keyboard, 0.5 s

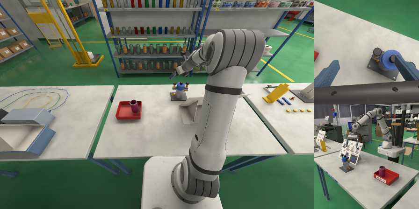R 154 455 699, -29 82 49, 86 0 51, 110. Base. Head 0 49. Camera 1604, 0 75 66, 100 0 0

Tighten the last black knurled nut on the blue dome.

esc
